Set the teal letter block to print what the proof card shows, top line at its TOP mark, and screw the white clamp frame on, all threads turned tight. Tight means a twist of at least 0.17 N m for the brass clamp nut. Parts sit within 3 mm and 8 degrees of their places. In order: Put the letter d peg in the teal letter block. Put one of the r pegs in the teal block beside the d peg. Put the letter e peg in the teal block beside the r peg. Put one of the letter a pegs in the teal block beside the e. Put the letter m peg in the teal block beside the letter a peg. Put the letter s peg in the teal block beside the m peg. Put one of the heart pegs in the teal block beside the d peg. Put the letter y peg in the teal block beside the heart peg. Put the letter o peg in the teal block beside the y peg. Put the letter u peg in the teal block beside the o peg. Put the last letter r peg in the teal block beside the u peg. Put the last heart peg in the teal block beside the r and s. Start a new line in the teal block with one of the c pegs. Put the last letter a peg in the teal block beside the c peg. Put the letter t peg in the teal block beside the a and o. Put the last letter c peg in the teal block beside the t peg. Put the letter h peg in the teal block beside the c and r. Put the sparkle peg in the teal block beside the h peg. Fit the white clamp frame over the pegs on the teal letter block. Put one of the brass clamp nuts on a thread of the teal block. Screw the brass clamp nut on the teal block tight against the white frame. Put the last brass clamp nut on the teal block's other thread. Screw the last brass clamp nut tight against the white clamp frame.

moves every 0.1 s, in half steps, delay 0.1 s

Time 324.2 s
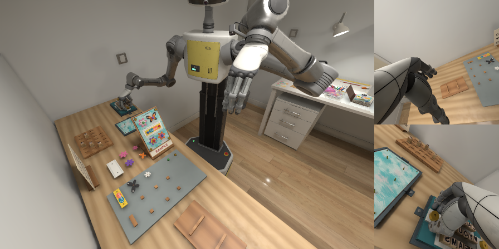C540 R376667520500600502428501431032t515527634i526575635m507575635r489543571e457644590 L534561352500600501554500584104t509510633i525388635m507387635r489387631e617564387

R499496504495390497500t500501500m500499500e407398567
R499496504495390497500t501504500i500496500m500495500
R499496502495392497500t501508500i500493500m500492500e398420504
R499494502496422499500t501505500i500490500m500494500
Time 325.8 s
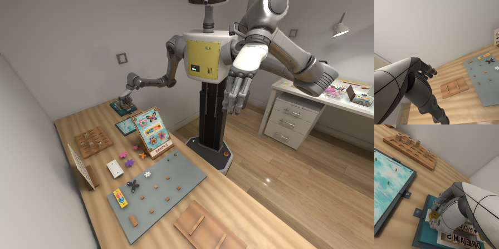C540 R375667520501600499409501458017t516533634i526567635m506567635r489544564e458644589 L534561352500600500554499584104t509510633i525388635m507387635r489387631e617564387

R501498498502612501500t500511497r500501498
R500498498502612501500t500511497i499495499r500501498
R500498500504610499500t500511497r500502499e482518356
R500498500504612499500t500511497
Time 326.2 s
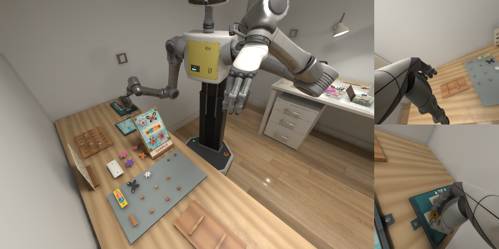C540 R375667520500600499408501540018t516533634i526567635m506567635r489545561e464657557 L534561352500600500554500584104t509510633i525388635m507387635r489387631e617564387

R498498500502612500500t500510497m500496498
R498496500502612500500t500504499i500498499m500498499e473476326
R498496500504610499500t500501500i500501500m500500501r500499500e477454300
R503498497503576497500t500501500m500501500e481456352
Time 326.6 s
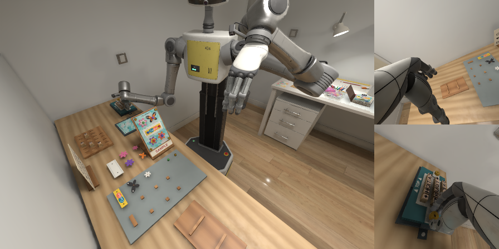C540 R375667521499600498468502595019t515532634i526566635m506567635r489547560e459656525 L534561352500600500554500584104t509510633i525388635m507387635r489387631e617564387

R503498497504530499500t500500499i500502501m500501500
R500498502504476501500t500498500i500501500m500500499e514510517
R501498504502424500500t500497500i500502500m500501499
R503498503500398500500t499495500i500505499m500506499r500499502e554536590
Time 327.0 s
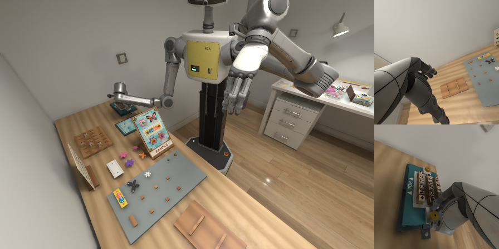C540 R375666520500600500474500597022t515531634i526569635m506569636r489546560e458651509 L534561352500600500554500584104t509510633i525388635m507387635r489387631e617564387

R502500501498390500500i500505500r500499505e546534616
R500500502498390500500m500504500r500498507
R499498502498390500500r500499506e519512648
R497498503499390502500r500499505e487492707
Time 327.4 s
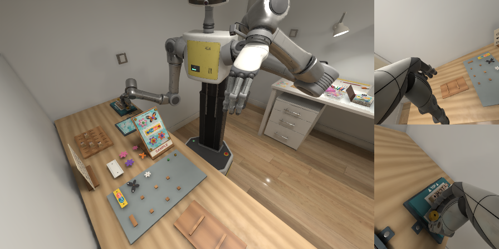C540 R375666520500600501412500547031t515527634i526574635m506575635r489544566e468658532 L535561352500600501554499584104t509510633i525388635m507387635r489387631e617564387

R501500506498390500500r500500504e466464728
R503500505495388497500e463446698
R503498503495388497500
R500496502496390499500
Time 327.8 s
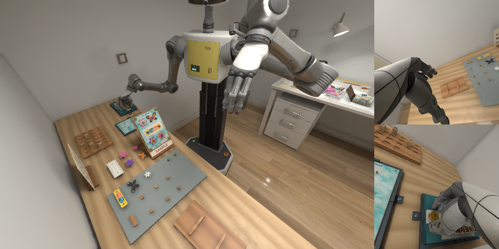C540 R375667520500600502406501466032t515527634i526574635m506575635r489544571e462652575 L534561353500600500554500584104t509510633i525388635m507387635r489387631e617564387

R500496502494390499500
R499496504495390497500e417396600
R497494505495392497500t500499500i500499500
R497494503495392497500t500503500i500496500m500497500e397406535
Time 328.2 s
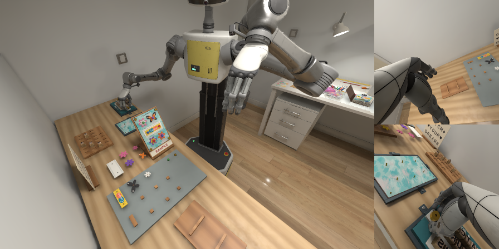C540 R376667520500600502462502407032t515527634i526574635m506575635r489544571e448633601 L534561352500600500554500584104t509510633i525388635m507387635r489387631e617564387

R499496502496392499500t501506500i500492500m500493500
R498494500496422499500t501509501i500495500m500491501
R498494500497468497500t501508501i500495500m500496501
Rt500499500m501500500
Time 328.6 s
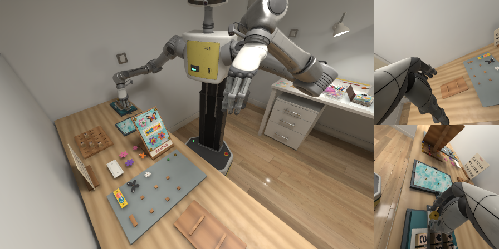C540 R375667520499600500526500403020t515532635i526568635m506568636r489544571e429616605 L534561352500600500554499584104t509510633i525388635m507387635r489387631e617565387

Rt500503498i499497499m500499498r500500499
R500498500500532500500t500507497i499496498m500495497r500500497
R500498500500578500500t501511497m500494498e569544512
R502498501500604502500t501510498i499496499r500500497e595572500
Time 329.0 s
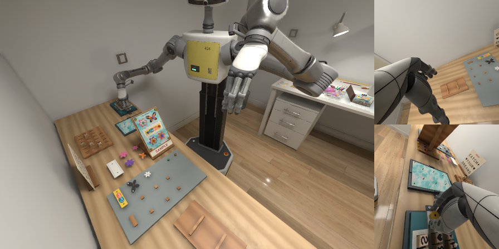C540 R375667520501600501509501400018t516533634i526566635m507567634r489544569e430617605 L534561352500600500554499584104t509510633i525388635m507387635r489387631e617565387

R502498501500610502500t500510497i499495499r500500497
R502498500499610502500t500509498r500500497e595602442
R501498498499610502500t500508497m499495498r500500497
R501498498500612502500t500509497r500501497
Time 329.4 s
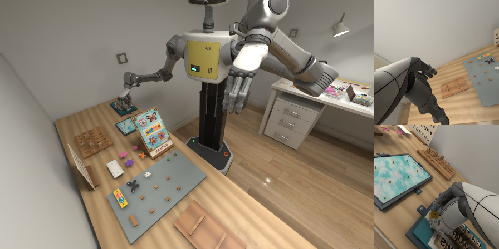C540 R375667521501600499434500425017t516534634i526567635m507567635r489544566e450634601 L534561352500600500554500584104t509510633i525388635m507387635r489387631e617564387

R500498498502612501500t500509497r500501497
R500498500502612501500t500510498r500501497
R502498500502612501500t500510498
R502498500504610501500t500510498r500501498
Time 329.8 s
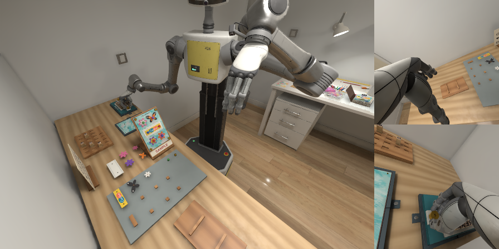C540 R375667520500600498400500499017t516533634i526566635m506567635r489545562e462653574 L534561352500600500554499584104t509510633i525388635m507387635r489387631e617565387

R500498500504610499500t500509498
R500498498504610499500t500510497r500501499
R498498500502612500500t500509498m500497499
R496496501502612500500t500504499i500498499m500498499e471474328
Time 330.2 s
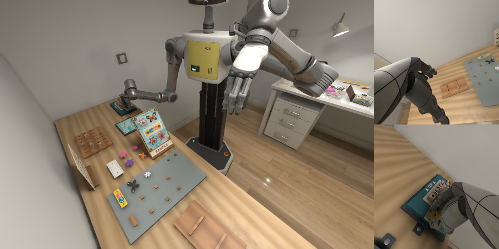C540 R375667520500600499432501573017t516533634i526566635m506567635r489546560e461658543 L534561352500600500554500584104t509510633i525388635m507387635r489387631e617564387

R498494500502610500500t500499500i500501500m500499500e477452298
R503498497503578497500m500501500e481454352
Rm500501500
R502500501504508499500t500499500i500501500m500500499
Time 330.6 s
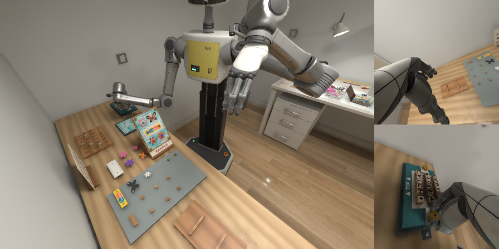C540 R375667520500600499490501600020t515532634i526568635m506569635r489546560e457651508 L534561352500600501554499584104t509510633i525388635m507387635r489387631e617564387

Rt500498500i500502500m500501499
Rt499494500i500507500m500505500r500499502
Rt499495500i499507500r500499505
Rt500497500i499504500r500499506
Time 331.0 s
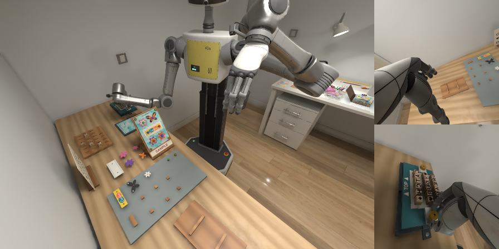C540 R375667520500600500492500600028t515528634i526573636m506572635r489546561e457650507 L535561352500600500554500584104t509510633i525388635m507387635r489387631e617564387

Rr500499506
R499500502m501501500r500499505
Rr500499504
R499500502r500499503
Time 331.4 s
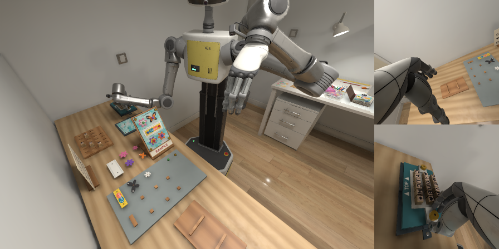C540 R375667520500600500492500600032t515526634i525575636m507574635r489544569e456650507 L534561352500600500554500584104t509510633i525388635m507387635r489387631e617564387

hold
hold
R501498504500454500500e525520537
R501496504498408500500e550536579
R503496505498390500500e553538602
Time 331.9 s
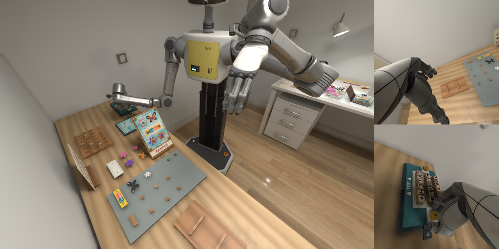C540 R375667520500600501479500598032t515526634i525575635m507575635r489543571e458652510 L534561352500600501554499584104t509510633i525388635m507387635r489387631e617564387

R503498503500388500500e544530617
R500500502500388500500
R499500502498390500500e510508664
R499498504496390501500e478486721
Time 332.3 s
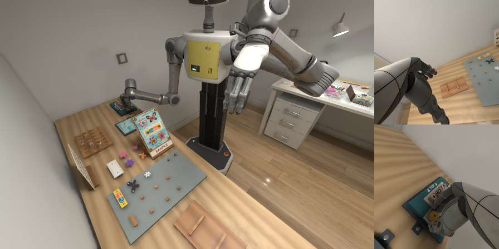C540 R375666520501600501414500550032t515527634i525575635m507574635r489543571e468658534 L535561352500600500554500584104t509510633i525388635m507387635r489387631e617564387

R503500505496388499500e464458729
R505500505496388499500
R505500503496388499500
R502498501496388499500
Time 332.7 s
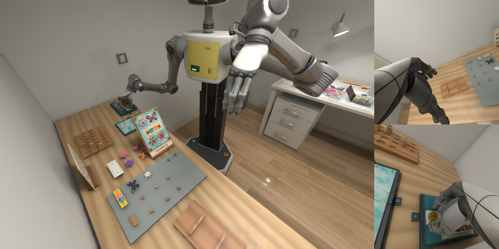C540 R375667520500600502405500470032t515527634i525575635m507575635r489543571e461651577 L534561353500600500554500584104t509510633i525388635m507387635r489387631e617564387

R500498502496388499500
R501496504495390497500e411392593
R501496504495390497500t500501500i500498500m500499500e403398558
R499498504496390499500t501505500i500495500m500495500
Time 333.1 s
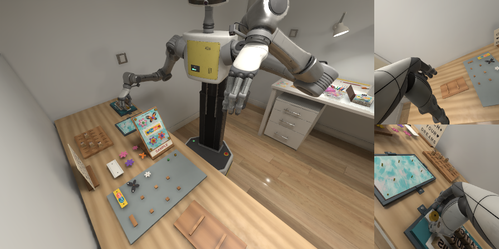C540 R375667520500600502458502409032t515527634i525575635m507575635r489543571e446631603 L534561352500600501554500584104t509510633i525388635m507387635r489387631e617565387

R499496502498398499500t501508500i500491500m500492500e404430494
R500494502497436497500t502509500i500495500
Rt501503500i500494500m500495500
R502498501500496498500t500501499i500498499m499500500
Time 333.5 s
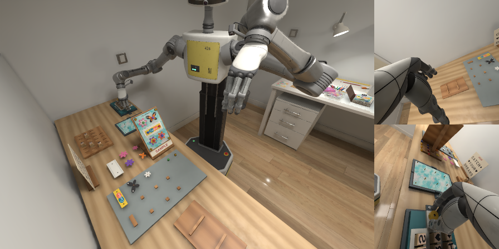C540 R375667520499600500525500403019t516532634i525568636m507568635r489543571e428616604 L534561352500600500554500584104t509510633i525388635m507387635r489387631e617565387

R502498501500506500500t500505499i500496499m499498499r500500499
R500500502500546500500t501508497i499496498m500497498r500500497
R502500501500588500500t501508498e576548515
R504498501500606502500t501509498i499495499m500496499r500500497e596574496
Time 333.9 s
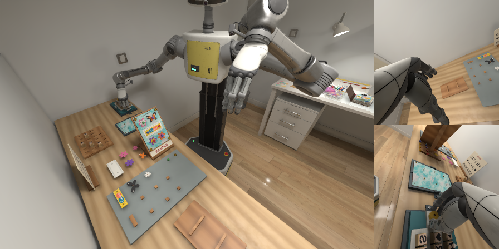C540 R375667520500600500512500401018t516533634i526567635m506567635r489543570e431618605 L534561352500600500554500584104t509510633i525388635m507387635r489387631e617564387

R502498500500610502500t500509498i499494499r500500497
R502498500499612502500t501510497i499493498m500495498r500500497e594604430
R502500500500612502500t501511497m500495498r500501497
R501500498500612502500t501511497r500501497
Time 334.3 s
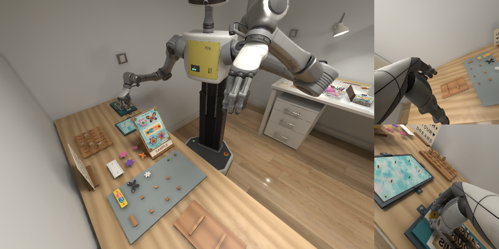C540 R375667521501600500437500423017t516533634i526567636m507567635r489543566e451636599 L534561352500600500554500584104t509510633i525388635m507387635r489387631e617564387

R501498498502610501500t501511497r500501497
R501498498502610501500t501511497r500501497
R500498498502612501500t501511497
R500498498502612501500t501511497r500501498
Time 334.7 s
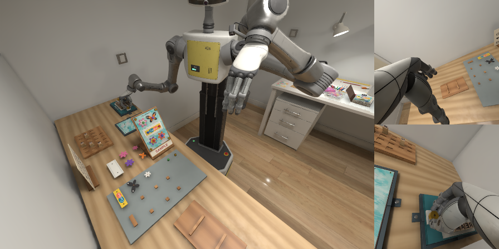C540 R375667521501600499400500495017t516533634i526566635m507566635r489545562e463653572 L534561352500600500554500584104t509510633i525388635m507387635r489387631e617564387

R500498498504610499500t501512497i499495499r500502499
R500498498504610499500t501512497e467500362
R498498500502612500500t500509498i499496499m500497499e465488354
R496496501502612500500t500503499i500498499m500499499r500499500e475470315
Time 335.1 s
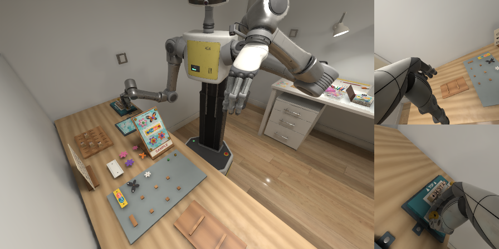C540 R375667520500600499429501570017t516533634i526566636m507566635r489547560e461658541 L534561352500600500554500584104t509510633i525388635m507387635r489387631e617564387

R498496499503604497500t500500499i500500499m500501500e476452304
R503498495503562497500t500501500i500502500e483460377
R503500497504522499500t500499500i500502500
Ri500501500m500499499
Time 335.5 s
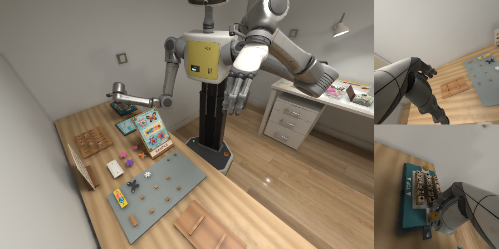C540 R375667520500600499490501599020t516532634i526567635m507570636r489546560e456650507 L534561351500600501554499584104t509510633i525388635m507387635r489387631e617564387

Rt499496500i500503500m500501499
Rt499495500i500507500m500505499r500499503
Rt499497500m500505500r500498506
Rr500498508
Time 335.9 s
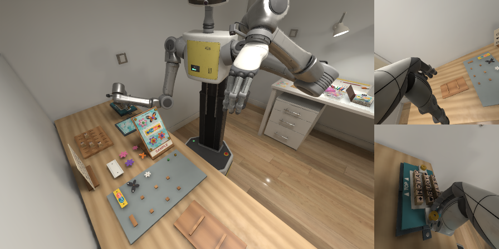C540 R375667520500600500491500600026t515528634i526571635m507571634r489546561e456650507 L535561352500600500554500584104t509510633i525388635m507387635r489387631e617564387

Rm500501501r500499506
Rr500500505
Rr500500503
hold
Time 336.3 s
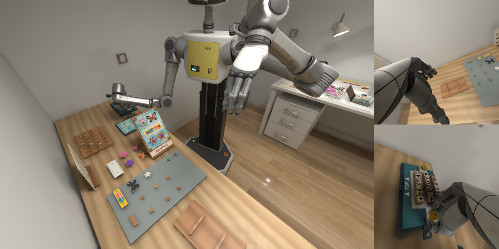C540 R375667520500600500491500600031t515527634i526575635m507574635r489544569e456650507 L534561352500600500554500584104t509510633i525388635m507387635r489387631e617564387

hold
R500498502500458500500e521518536
R500498502500416500500
R503498503500402500500e552534588
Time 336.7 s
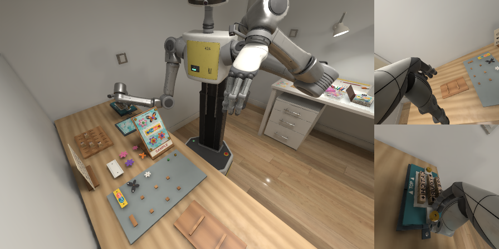C540 R375667520500600501470499596031t515527634i526575635m507574635r489544571e458652510 L534561352500600501554499584104t509510633i525388635m507387635r489387631e617564387

R503498503498400500500e540530608
R503500503498400500500
R501500504498400500500e523514622
R499498502498400500500e494498674
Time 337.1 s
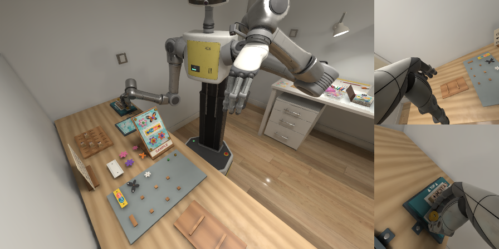C540 R375666520500600501413500550031t515527634i526575635m507574635r489544571e468658531 L535561352500600501554500584104t509510633i525388635m507387635r489387631e617564387

R499498504498400500500e469474715
R503502505498398499500e465454699
R505502505495398497500
R503498503495400497500
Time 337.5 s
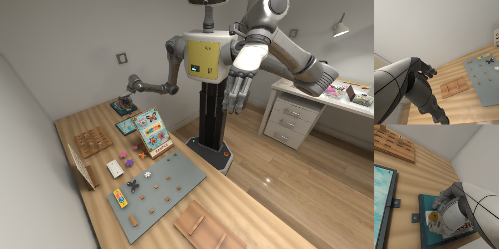C540 R375667520500600502403500477031t515527634i526575635m507574635r489544571e463654571 L534561352500600500554500584104t509510633i525388635m507387635r489387631e617564387

R500496502496400499500
R500498502496400499500
R499498504496406499500t500502500i500499500m500498500
R499498504496442499500t501505500i500496500m500495500
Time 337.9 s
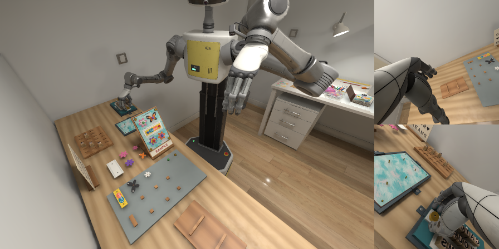C540 R375667520500600502444502417031t515527634i526575635m507574635r489544571e452638597 L534561352500600501554499584104t509510633i525388635m507387635r489387631e617564387

R501498504496480499500t501508500i500492500m500495500
Rt501504500i500490500m500495500
R502498501498506500500t500499500i500496500m500495500
R500500500498540500500t500501500i499500500m500497500
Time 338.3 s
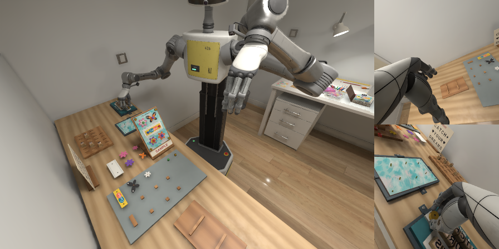C540 R375667520500600500459500409020t515531635i526567636m507569636r489544571e446630604 L534561352500600500554500584104t509510633i525388635m507387635r489387631e617564387

R500502500500576500500t501510498i499498499m500497498r500500499e561574438
R502500500500592500500t502519495i498493498m499495497r500500497
R504500499500596500500t502523492i498490497m499493496
R501498498502596500500t502521493m499492497r500500497
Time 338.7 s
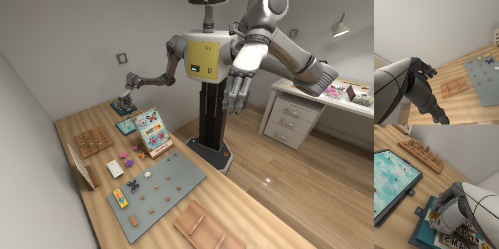C540 R375667520500600499417500444017t516533634i525567635m507567635r489544569e456642593 L534561352500600500554500584104t509510633i525388635m507387635r489387631e617564387

R500498498502596501500t502521493i499489497m500491497r500500497
R500498498502598501500t502521493r500500497
R501498498502596500500t502521493m500492497r500500497e495530382
R500500498502596500500t502521493r500501497e474516399
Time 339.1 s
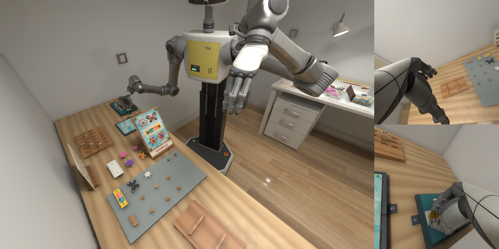C540 R375667520500600499401500513016t516534634i526566635m507566635r489544565e464655567 L534561352500600500554500584104t509510633i525388635m507387635r489387631e617564387

R500500498504594499500t502521493r500501497
R500498498504580499500t501521493i497491497r500501497
R500500498502566500500t501520493r500501498e475496422
R499500502502558500500t501518494m500489495
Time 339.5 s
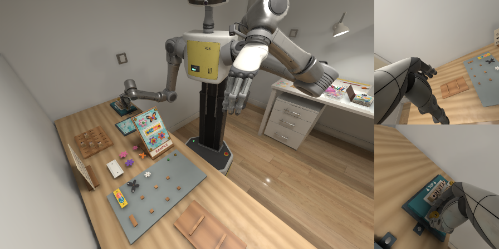C540 R375667520500600499427500569015t516535634i526565635m506568636r489545562e460658545 L534561352500600500554500584104t509510633i525388635m507387635r489387631e617564387

R499498504502556500500t501518494r500502499e490492406
R500498502500556500500t501520493e500488379
R502498500500556500500t501520493e498478377
R502498500502556500500t501520493m499488495e490470387
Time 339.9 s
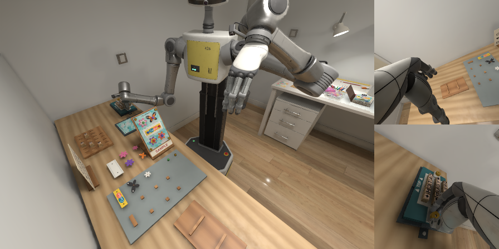C540 R375667520499600499462501592015t516535634i525564635m507569635r489547560e458656526 L534561352500600500554500584104t509510633i525388635m507387635r489387631e617564387

R502500501501552498500t500515495i499495498m499490496e485466403
R505498503501534498500t500504499i500499500m500496499
Rt500499500i500502500m500499500
Rt500498500i500502500m500499499e502498489
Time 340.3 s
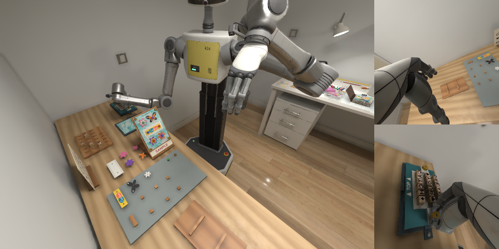C540 R374667520500600500491500600016t516535634i526564635m508571636r489547560e456650508 L534561352500600500554500584104t509510633i525388635m507387635r489387631e617564387

R505496503t500499500m500500499
Rt500499500i499500500
R500496500500494502500t500498500i499502500m500503500
R498498500500462502500t499494500i499507500m500505500r500498503e519516537
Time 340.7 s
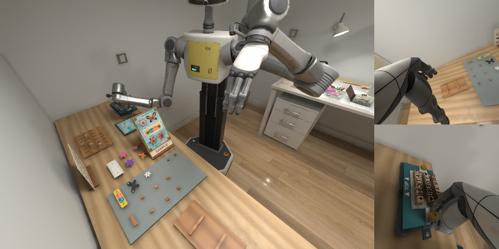C540 R375667520500600500491500600021t516533634i526568636m508571635r489547560e456650506 L535561352500600500554500584104t509510633i525388635m507387635r489387631e617564387

R500498502500426500500i500507499m499504500r500497507
R503500503500410500500r500497507
R503502503498410500500i500501500m499500500r500499506e541530593
R501502504498422500500i500500501m500499500r500500504
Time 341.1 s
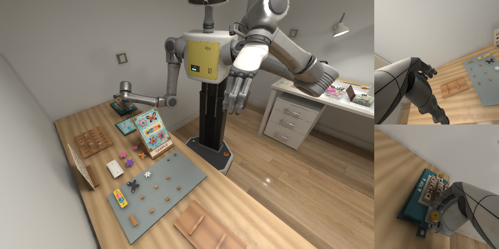C540 R375667520500600501441500581032t515527634i525575635m507576635r489544567e464655518 L535561352500600500554500584104t509510633i525388635m507387635r489387631e617564387

R501502504498436500500r500500503e520514573
R499502502498462500500
hold
hold
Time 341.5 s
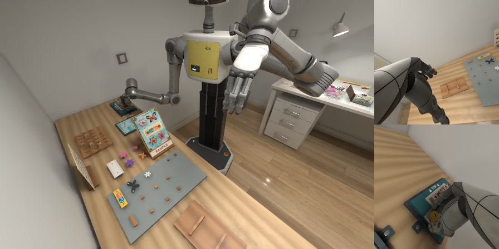C540 R375667520500600501415500553031t515527634i525575636m507574635r489544571e468658533 L535561352500600500554500584104t509510633i525388635m507387635r489387631e617564387

Ri500497500m500499501
Rt501504501i500494500m500496501
Rt501507500m500492500
Rt502510500i500494499m500494499
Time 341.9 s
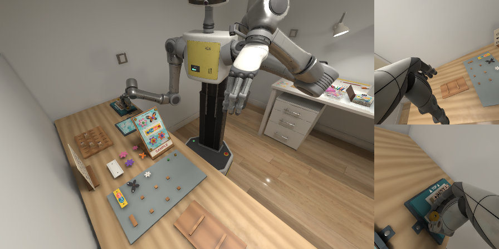C540 R375667520500600500415499553026t515528634i525571636m507572636r489544571e468658533 L534561352500600500554500584104t509510633i525388635m507387635r489387631e617564387

Rt501505500i500494500
Rt500502499i500498499m500497499
Rt501510497i499496499m500493498r500500498
Rt502518494i499493497m500489496r500500497
Rt502520493i499491497r500500497
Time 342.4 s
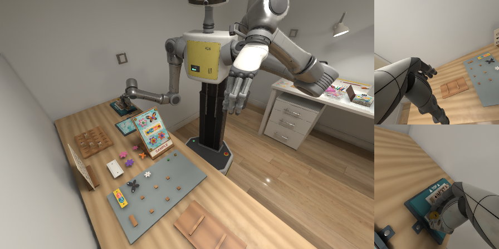C540 R375667520500600500415500553018t516533634i525566635m507568636r489544570e468659533 L534561352500600500554500584104t509510633i525388635m507387635r489387631e617564387

Rt502521493i499491497m499488495r500500497
Rt502520493r500500497
Rt501513496i499495499m499491497r500500497
R500500502500504500500t501513496r500501497
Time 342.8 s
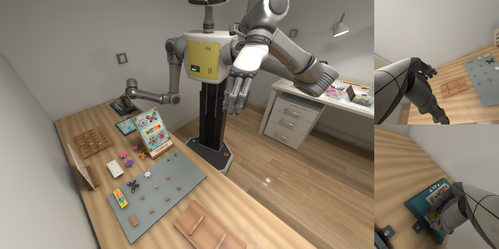C540 R375667520500600500415500553016t516534634i526565635m506567635r489544566e468659533 L534561352500600500554500584104t509510633i525388635m507387635r489387631e617564387

R500500502500520500500t501514496r500501497
R500500502500538500500t501514496r500501497
R500500500500548500500t501514496
R500502500500550500500t501516495i499494498m500490496r500501498
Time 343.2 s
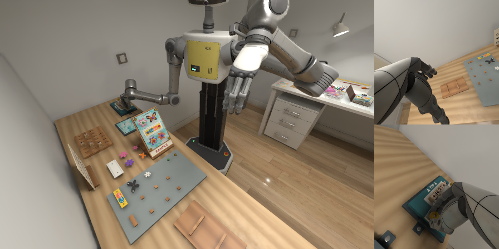C540 R375667520500600500424500565016t516534634i526565635m506568636r489545562e467658529 L534561352500600500554500584104t509510633i525388635m507387635r489387631e617564387

R500502502500550498500t501517495i499493498m500488495
R501500504500546498500t501519494i498493497m500486494r500502499
R502500501502530500500t501519494
Rt501519494
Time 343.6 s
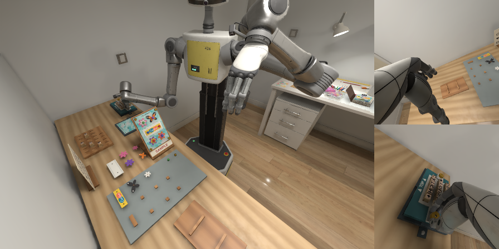C540 R375667520500600499452500588015t516534634i526563635m507569636r489546560e463655518 L534561352500600500554500584104t509510633i525388635m507387635r489387631e617564387

Rt501519494i499494498
Rt501518494
R503500503500504498500t501518494
R503500503500520498500t501518494e485492489
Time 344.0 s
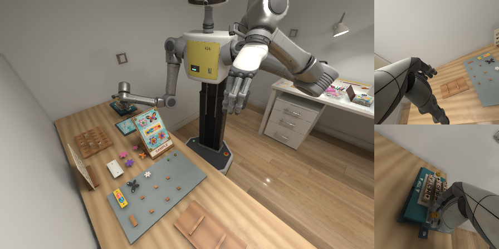C540 R375667520500600500456499590015t516535634i526564634m508569636r489547560e462655517 L534561352500600500554500584104t509510633i525388635m507387635r489387631e617564387

R503500503500538500500t501518494
R503500503500548500500t501518494e476480450
R502500501500548500500t501518494m498485493e477476440
R504500501500530500500t501519493
